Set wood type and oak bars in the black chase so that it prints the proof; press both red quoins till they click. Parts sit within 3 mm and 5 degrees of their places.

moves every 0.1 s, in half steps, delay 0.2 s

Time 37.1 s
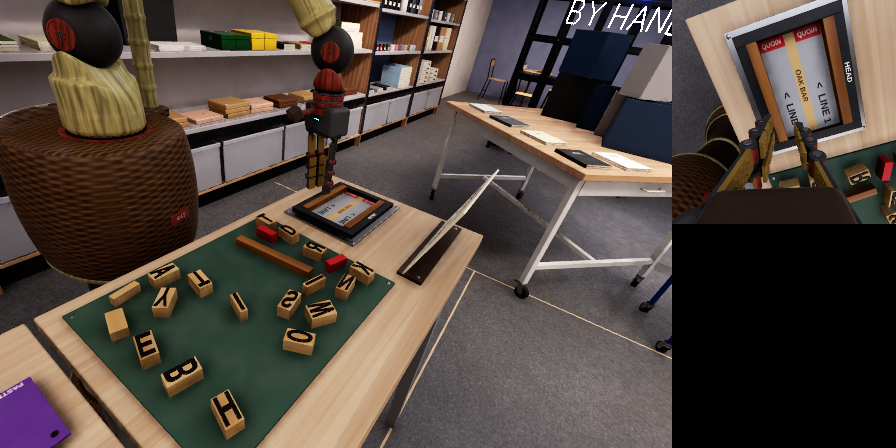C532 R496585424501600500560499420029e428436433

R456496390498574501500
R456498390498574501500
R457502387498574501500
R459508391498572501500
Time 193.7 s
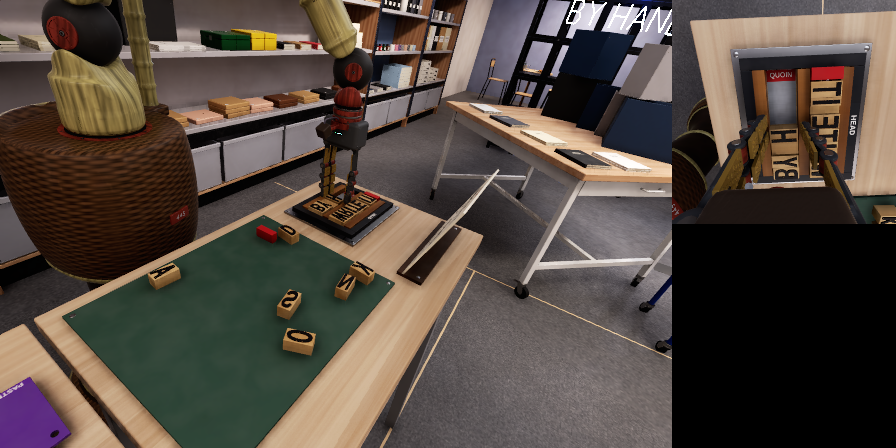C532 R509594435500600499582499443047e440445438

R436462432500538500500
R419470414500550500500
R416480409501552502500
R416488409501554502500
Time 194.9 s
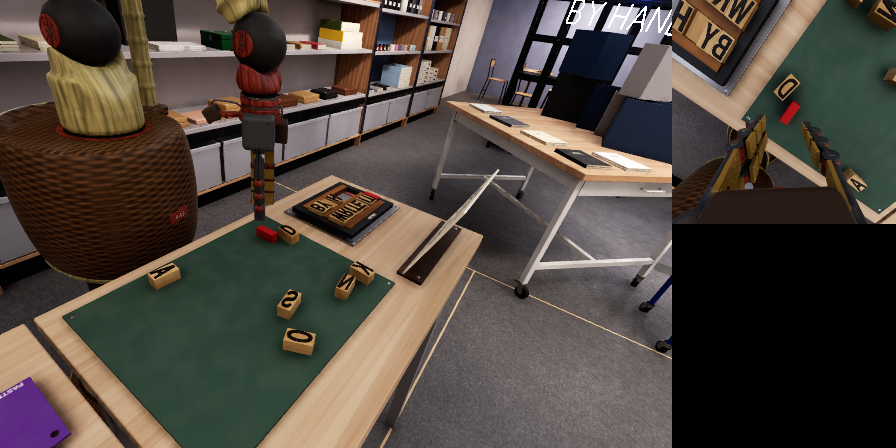C532 R467584391500600501505501400051e411431420

R414502410498554501500
R414504410499554503500
R418506413498552504500
R433510427497544502500
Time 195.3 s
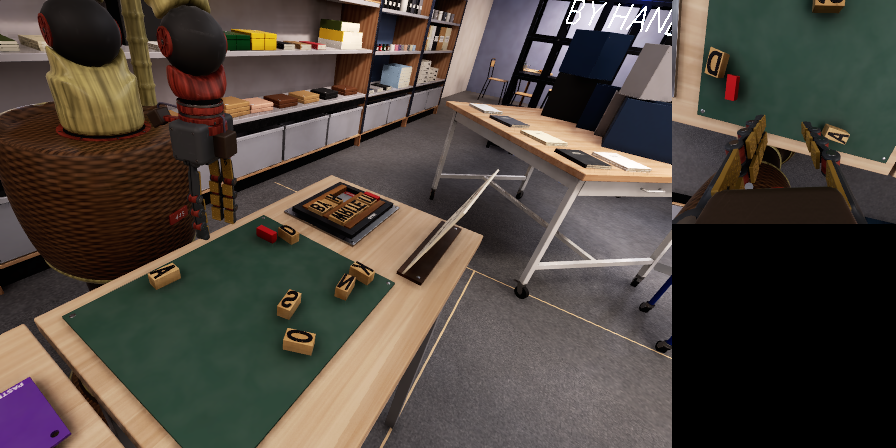C532 R447584370501600501462501407051e402430411

R450512447497532502500
R472508473498518501500
hold
R498496501
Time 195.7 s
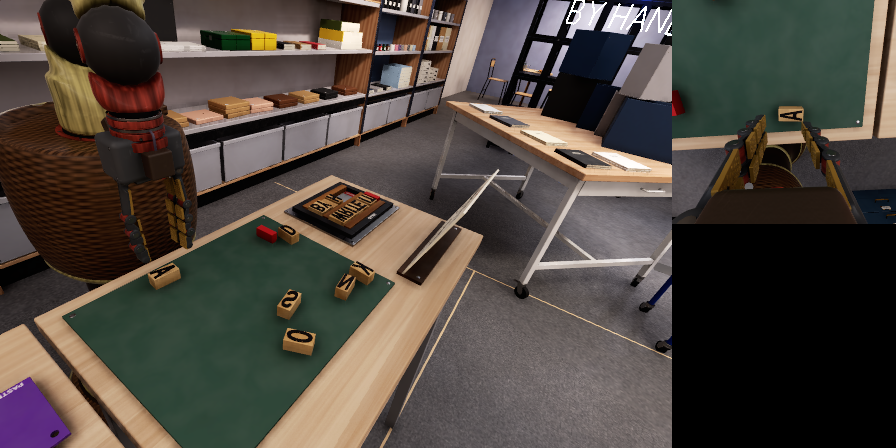C532 R435587357501600501439501421051e399431405

hold
hold
hold
R499498503
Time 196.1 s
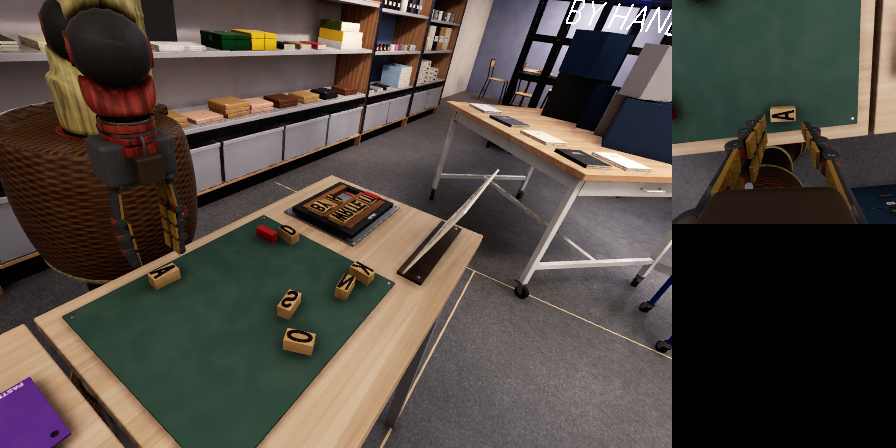C532 R434587356500600500437500422051e399432404

hold
hold
hold
R499512503
R499528503499500503500
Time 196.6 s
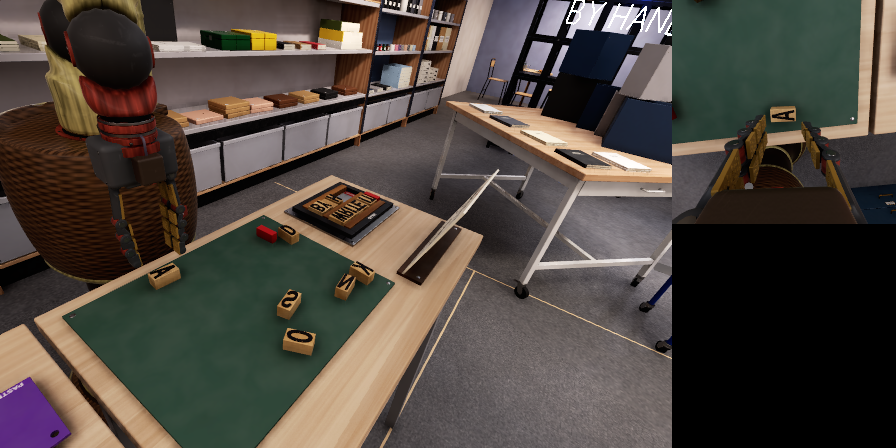C532 R434587356500600500437500422051e399432404

R498532504
R499524503
R498514501
R498506501
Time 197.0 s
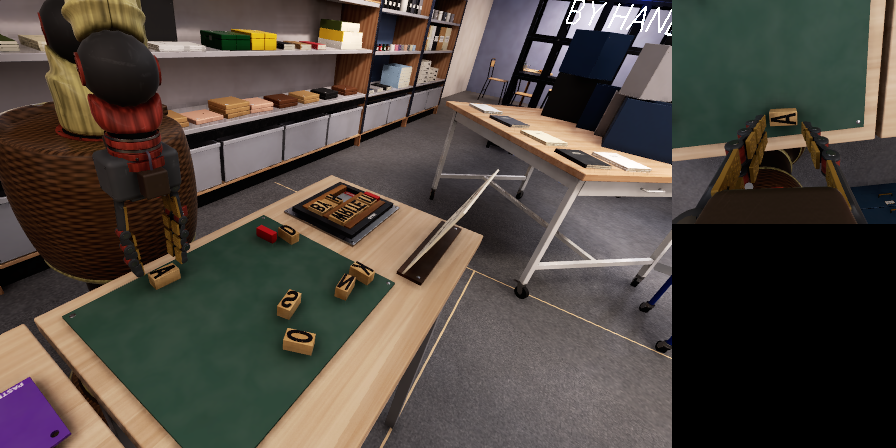C532 R434593356499600500437499422051e402434401

R498500501
hold
R499498503499500498487
hold
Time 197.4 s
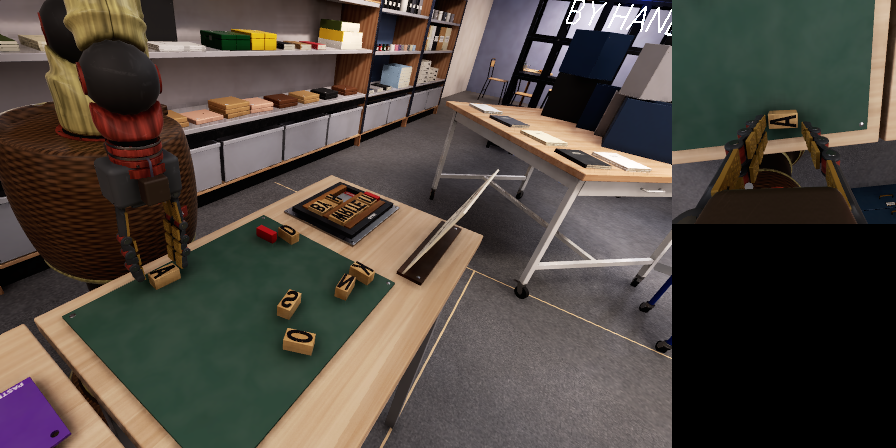C532 R434594356499600500437499422051e403436400

hold
hold
hold
hold
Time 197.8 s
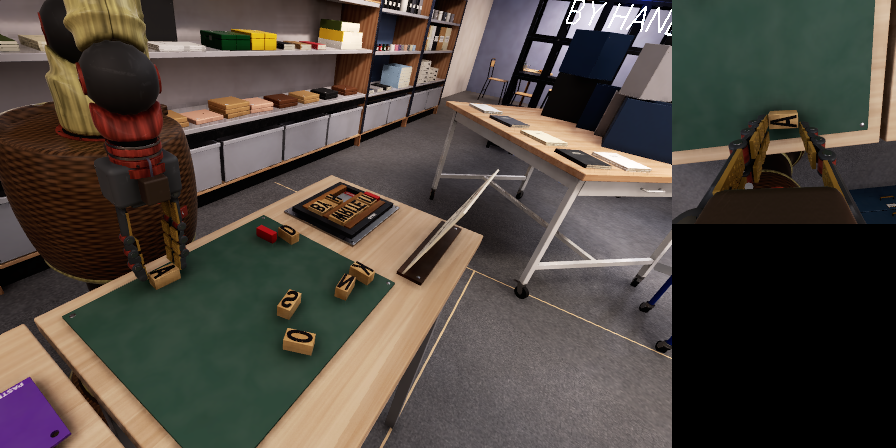C532 R434595356500600500437499422042e402436400

hold
R498496501500500500496
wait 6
R499480503
R503462508500502500500
R524450529501514502500
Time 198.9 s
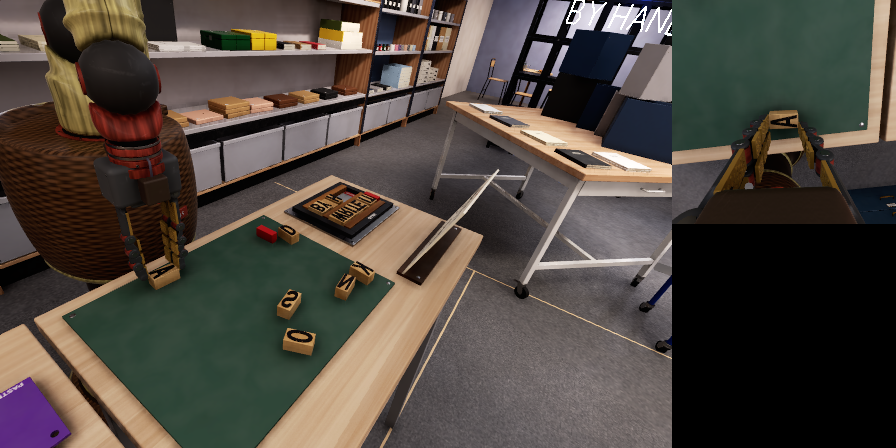C532 R434595356499600500437499422041e402436400

R549452559502528503500
R573464581502538503500
R586480594501546502500
R588490600504550502500
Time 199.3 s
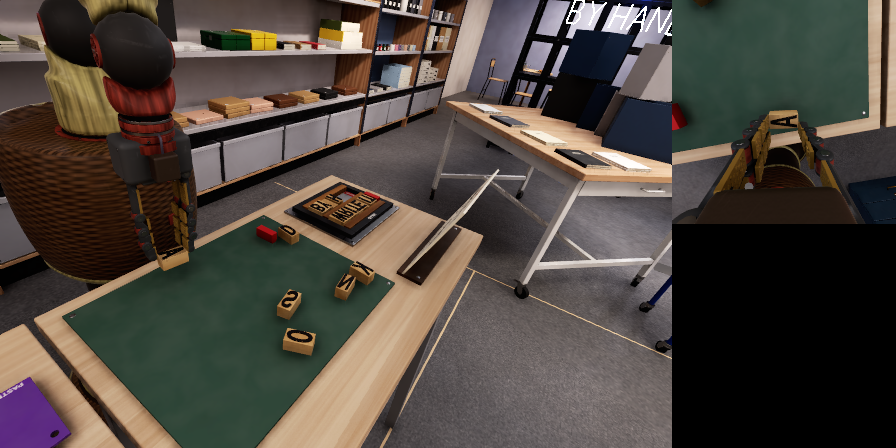C532 R439586362498600500429499429041e401431407

R588492600504550502500
R588494600504550502500
R590494599503550501500
R590496599503550501500
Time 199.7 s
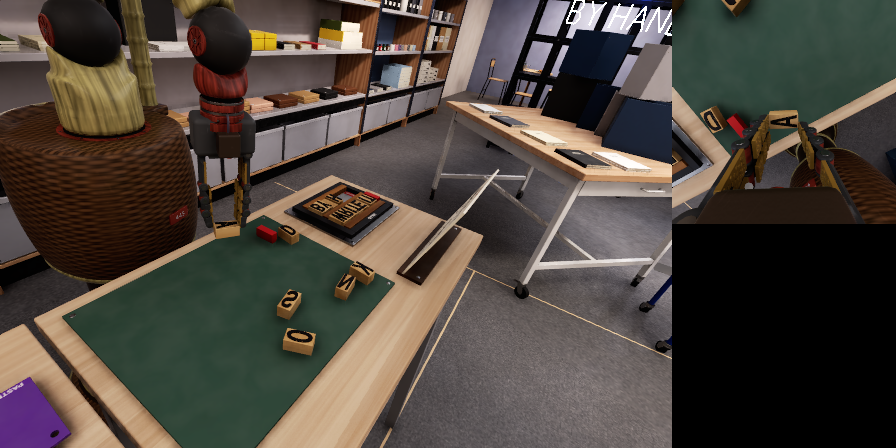C532 R458583381495600501410496457041e409431416

R587498598502550503500
R587500598502552503500
R590500599502552503500
R588502597501550502500
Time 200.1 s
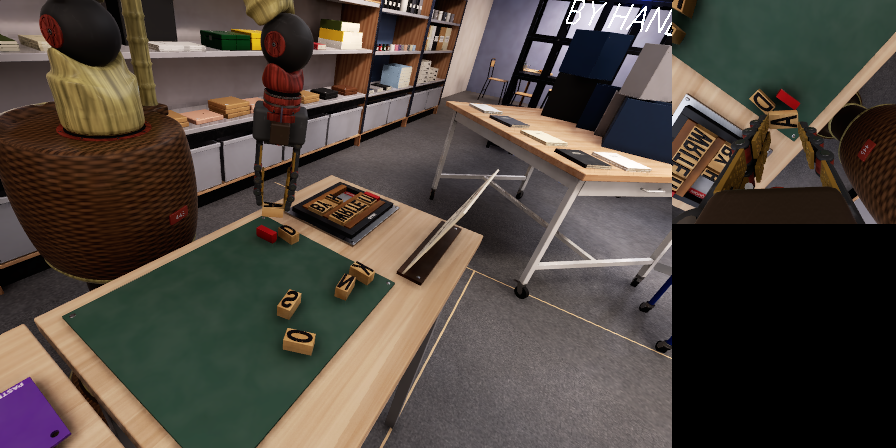C532 R479583404493600503400493496041e422434425

R588504597501550502500
R588506597501550504500
R586508594501548504500
R571514578499540503500
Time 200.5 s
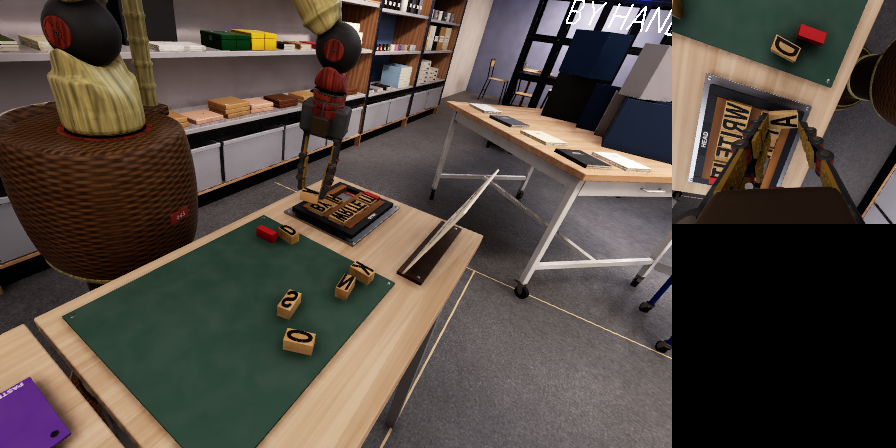C532 R496584422491600504404490528041e431438431

R551516555501530502500
R526510528502518499500
hold
hold
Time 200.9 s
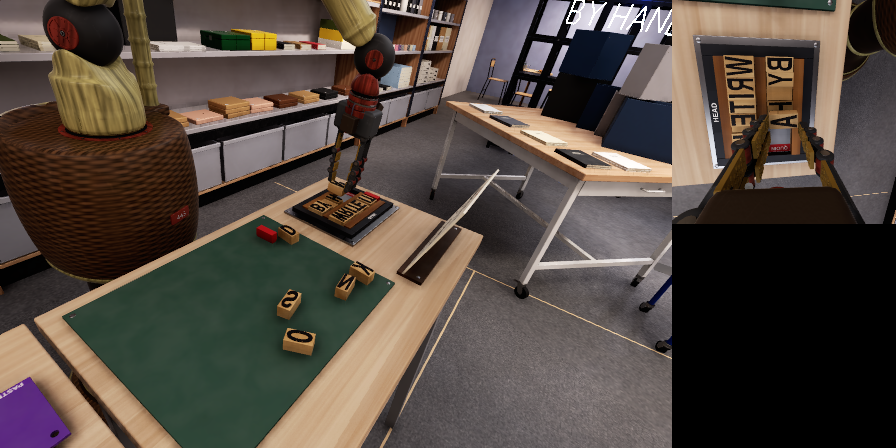C532 R511587439489599506417487554041e443445438

hold
hold
hold
R499498498
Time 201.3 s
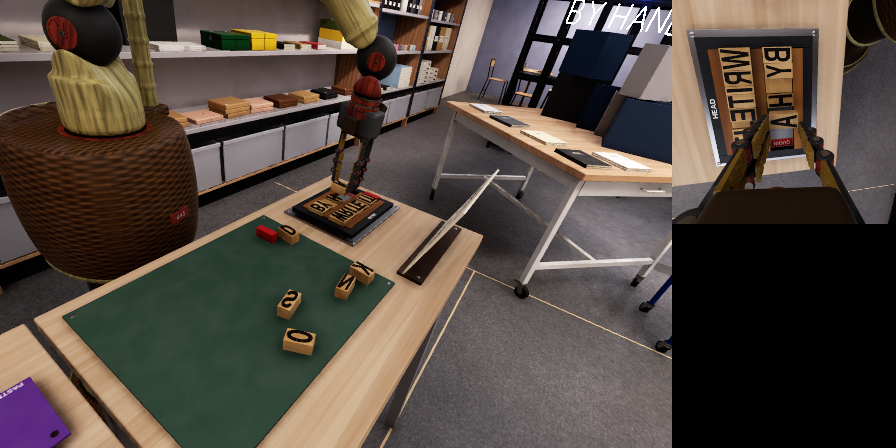C532 R512587440490599507418488557041e443445438

hold
R498496497
hold
hold
